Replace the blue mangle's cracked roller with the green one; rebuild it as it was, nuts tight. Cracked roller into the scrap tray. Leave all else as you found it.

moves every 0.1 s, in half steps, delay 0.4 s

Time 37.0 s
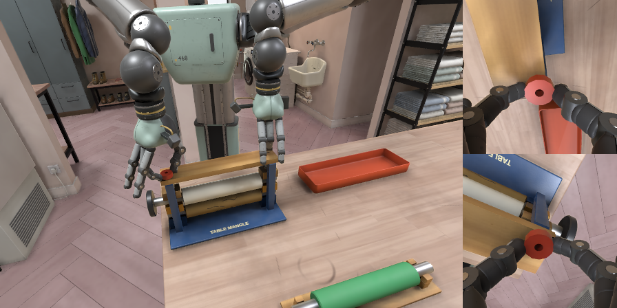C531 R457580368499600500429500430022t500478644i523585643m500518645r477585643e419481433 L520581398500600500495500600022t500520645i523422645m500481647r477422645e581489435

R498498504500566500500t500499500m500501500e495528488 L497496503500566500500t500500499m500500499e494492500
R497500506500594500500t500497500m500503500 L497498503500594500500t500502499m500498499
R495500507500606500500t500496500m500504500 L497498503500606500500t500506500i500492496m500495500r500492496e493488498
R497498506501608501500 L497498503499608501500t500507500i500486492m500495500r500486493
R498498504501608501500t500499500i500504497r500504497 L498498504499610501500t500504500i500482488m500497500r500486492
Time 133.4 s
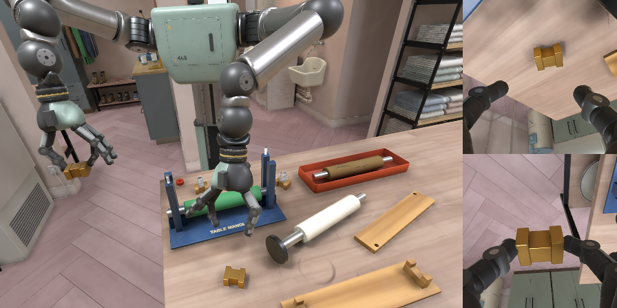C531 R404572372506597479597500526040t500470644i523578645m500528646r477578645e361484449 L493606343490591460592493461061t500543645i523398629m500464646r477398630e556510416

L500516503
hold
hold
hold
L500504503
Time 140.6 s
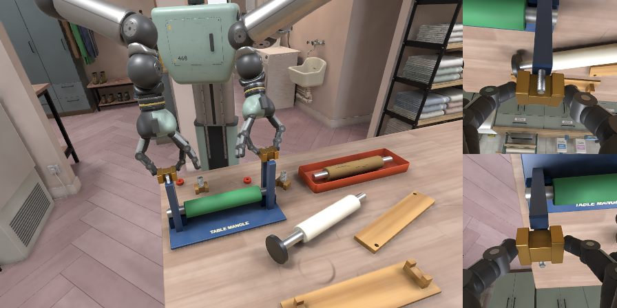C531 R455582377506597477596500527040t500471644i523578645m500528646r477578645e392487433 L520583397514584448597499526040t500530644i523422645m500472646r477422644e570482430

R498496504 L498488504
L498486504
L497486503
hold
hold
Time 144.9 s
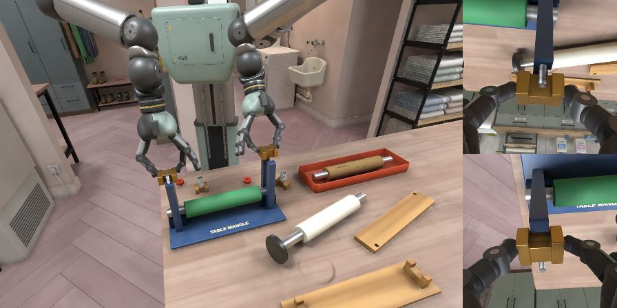C531 R455583377506597477596500527040t500471644i523578645m500528646r477578645e392488432 L520581397514584448597499526040t500530644i523422645m500472646r477422644e569480431

L498498504499504501500
L500500506500508503500
L500502506500506503500
L498502504
L498502504
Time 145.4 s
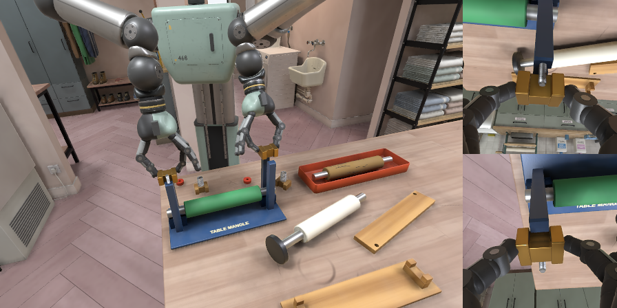C531 R455583376506597477596500527040t500471644i523578645m500528646r477578645e392488432 L520581397513584448597500524040t500530644i523422645m500472646r477422644e570480432

L497502503
L497502503
L497502503
L498494504
hold
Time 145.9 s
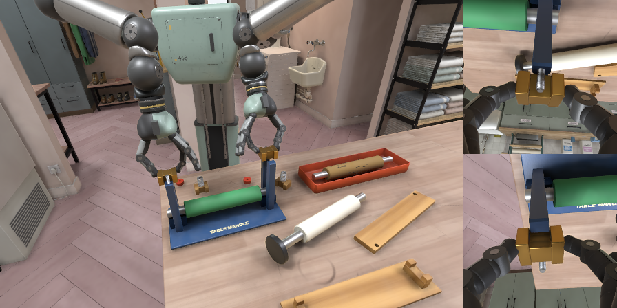C531 R455583376506597477596500527040t500471644i523578645m500528646r477578645e392488432 L520583397511585448598501522040t500530644i523422645m500472646r477422644e573482432

L497494506
hold
hold
L497492503
L497488503
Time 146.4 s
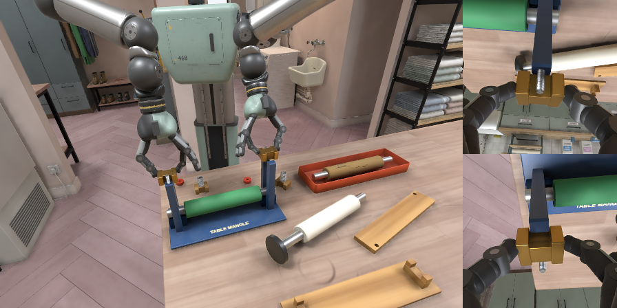C531 R455583377506597477596500527040t500471644i523578645m500528646r477578645e392488432 L520583397511585448598501522040t500530644i523422645m500472646r477422644e573482432

L498486504
L498488504
hold
hold
hold
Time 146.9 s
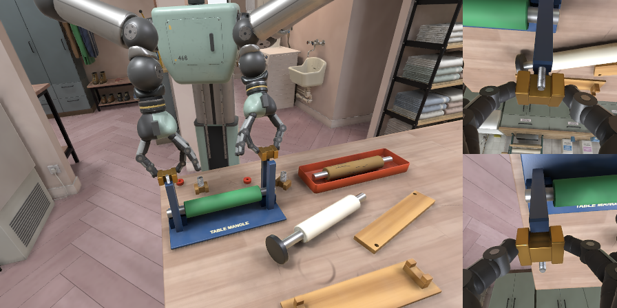C531 R455583376506597477596500527040t500471644i523578645m500528646r477578645e392488432 L520582397511585448598501522040t500530644i523422645m500472646r477422644e574481433

hold
L498498504
L500500506
L500502506
L497502506
L497502503
L497502503
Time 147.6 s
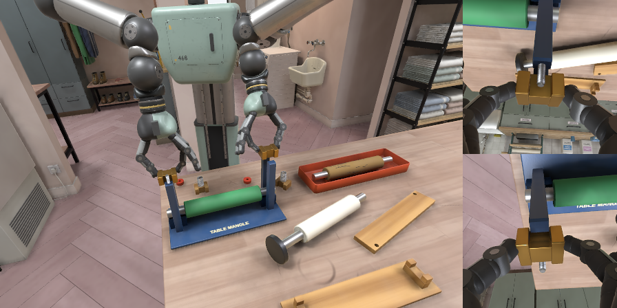C531 R455583376506597477596500527040t500471644i523578645m500528646r477578645e392488432 L520581397511585448598501522040t500530644i523422645m500472646r477422644e574481433

L498502504
L497502506
L498496504
hold
L497494506
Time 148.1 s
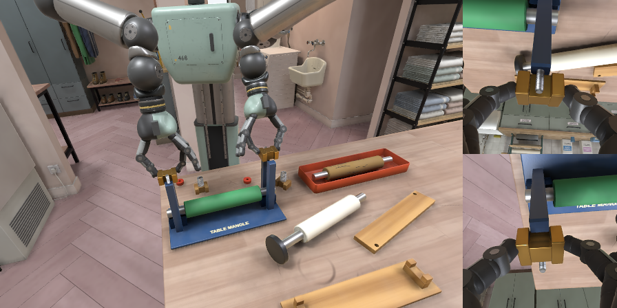C531 R455583376506597477596500527040t500471644i523578645m500528646r477578645e392488432 L520583397511585448598501522040t500530644i523422645m500472646r477422644e574483432

hold
hold
L497492503
L497488503
L497484503
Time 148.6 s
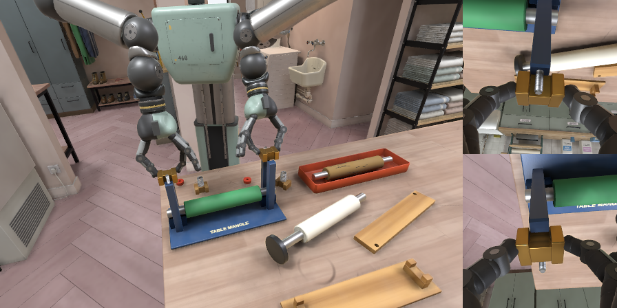C531 R455583376506597477596500527040t500471644i523578645m500528646r477578645e392488432 L520583397511585448598501522040t500530644i523422645m500472646r477422644e574483432

L498486504
L498490504
hold
hold
hold
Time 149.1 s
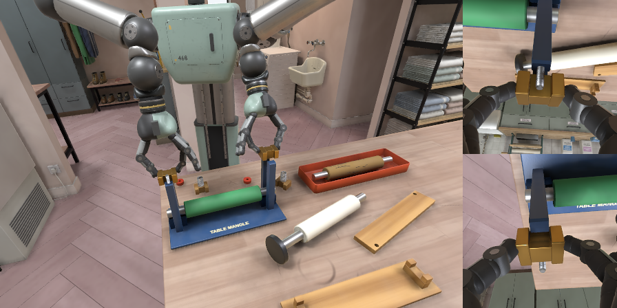C531 R455583376506597477596500527040t500471644i523578645m500528646r477578645e392488432 L520581397511585448598501522040t500530644i523422645m500472646r477422644e574482433

L497498506
L497500506
L497502506497502500500
L497502503
L498502504500500500500
L498502504
L498502504
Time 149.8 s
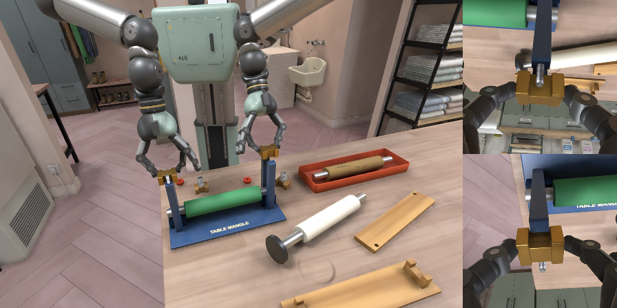C531 R455583376506597477596500527040t500471644i523578645m500528646r477578645e392488432 L520581397511584448598501522040t500530644i523422645m500472646r477422644e574482433

L497502503
L496504504
L497504506
L498494504
hold
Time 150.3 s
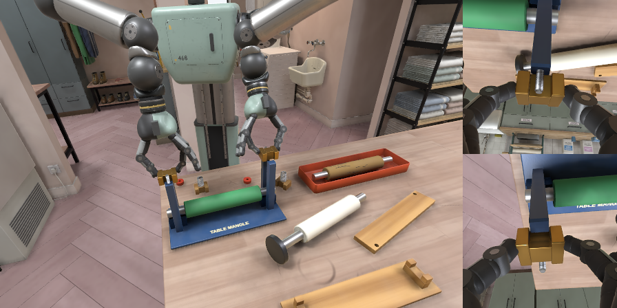C531 R455583376506597477596500527040t500471644i523578645m500528646r477578645e392488432 L520583397510584447598501521040t500530644i523422645m500472646r477422644e574483432

hold
hold
hold
L497492503
L496490504
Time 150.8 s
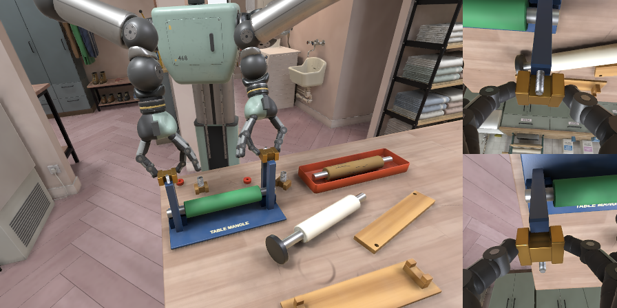C531 R455583376506597477596500527040t500471644i523578645m500528646r477578645e392488432 L520583396510584447598501521040t500530644i523422645m500472646r477422644e574483432

L497488506
L498488504
L497488503
L497488503
hold
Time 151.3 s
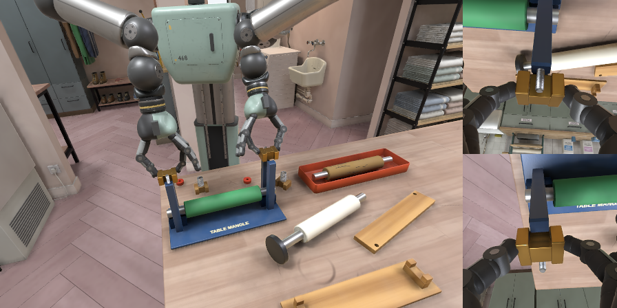C531 R455583376506597477596500527040t500471644i523578645m500528646r477578645e392488432 L520583397510585448598501521040t500530644i523422645m500472646r477422644e574483433

hold
hold
hold
L497498506
L497500506
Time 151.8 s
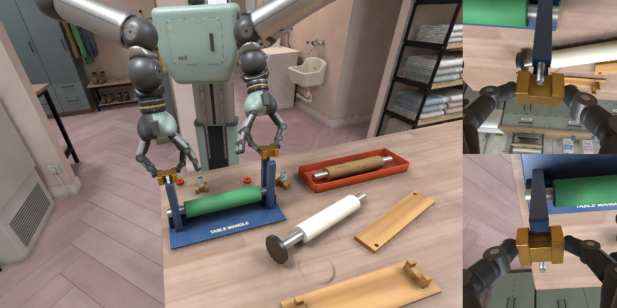C531 R455583376506597477596500527040t500471644i523578645m500528646r477578645e392488432 L520581396510584447598501521040t500530644i523422645m500472646r477422644e575482433

L498502504
L498502504
L498502504
L498502504
L497502503
L497504503
L498504504
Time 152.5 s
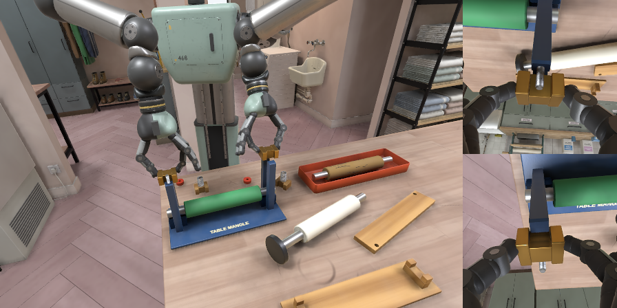C531 R455583376506597477596500527040t500471644i523578645m500528646r477578645e392488432 L520582397510584448598501521040t500530644i523422645m500472646r477422644e575483433

L498494504
hold
hold
hold
hold
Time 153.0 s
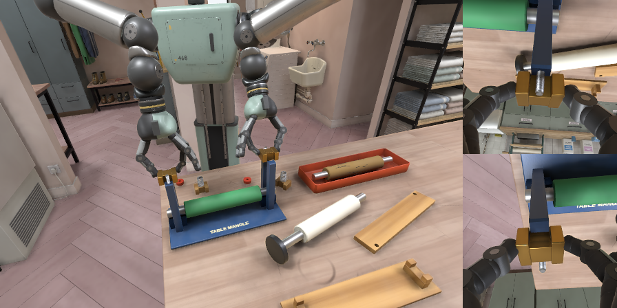C531 R455583376506597477596500527040t500471644i523578645m500528646r477578645e392488432 L520584396510584447598501521040t500530644i523422645m500472646r477422644e575484432

L497492503
L496488504
L496484504
L497484503
hold
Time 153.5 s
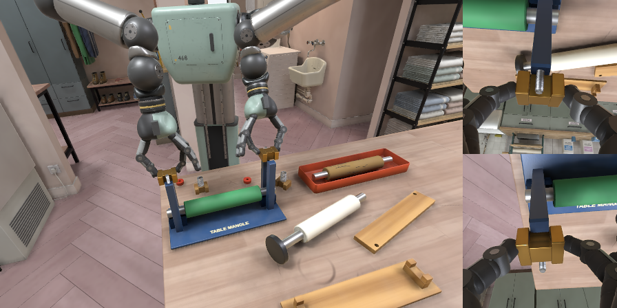C531 R455583377506597477596500527040t500471644i523578645m500528646r477578645e392488432 L520583397510584447598501521040t500530644i523422645m500472646r477422644e575483432

L498494504
hold
hold
hold
L497498506
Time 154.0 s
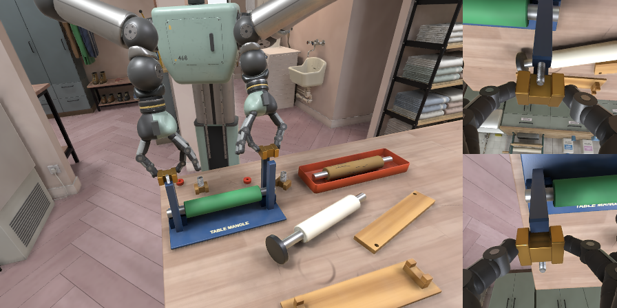C531 R455583377506597477596500527040t500471644i523578645m500528646r477578645e392488432 L520581396510584447598501521040t500530644i523422645m500472646r477422644e575482433

L497500506
L497502506
L497502506
L498502504
L498502504
L498504504
L498504504
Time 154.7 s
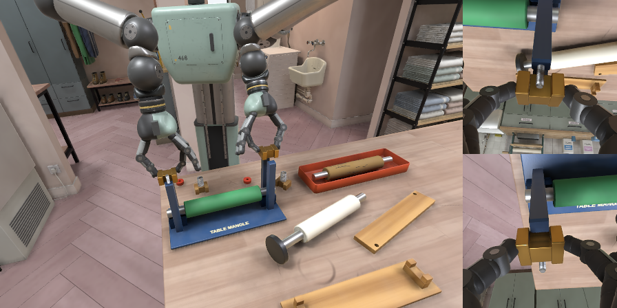C531 R455583377506597477596500527040t500471644i523578645m500528646r477578645e392488432 L520582397510584448598501521040t500530644i523422645m500472646r477422644e575483433

L498496504
hold
hold
hold
hold
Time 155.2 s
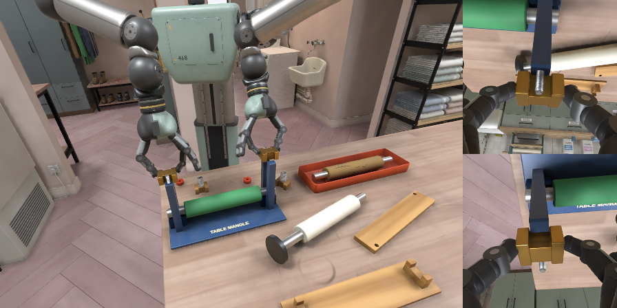C531 R455583376506597477596500527040t500471644i523578645m500528646r477578645e392488432 L520583397510584447598501521040t500530644i523422645m500472646r477422644e575484432

L496494504
L496492504
L497488503
L498486504
L498486504
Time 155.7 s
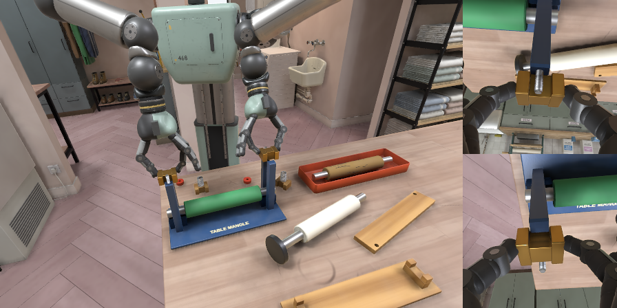C531 R455583376506597477596500527040t500471644i523578645m500528646r477578645e392488432 L520583397510584447598501521040t500530644i523422645m500472646r477422644e575484432

L497488503
hold
hold
hold
L497498506
